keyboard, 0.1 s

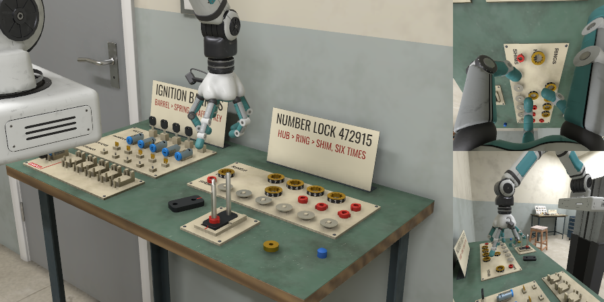R -17 477 1374, 0 100 0, 99 0 -11, 47, tips 0 -32 132, 113 -37 129, 19 25 132, -19 26 132, -112 -36 130. Base. Camera 593, -1 35 94, 100 1 0

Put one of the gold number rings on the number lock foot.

> d1 f17 w11 e3
